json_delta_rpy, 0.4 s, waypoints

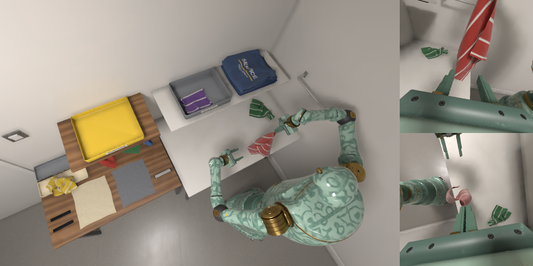R 418 -123 1218, 14 21 -97, 99 0 15, 2. L 427 91 1019, 0 -95 -31, -100 0 0, 51. Base. Camera 218 610 2344, 32 -24 -92, -46 -89 7

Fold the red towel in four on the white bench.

{"right": {"position": {"x": 0.0, "y": 0.0, "z": 0.1}, "grip": 0.03}, "base": {"forward": 0.1, "left": 0.1, "turn_left": 0.0}}
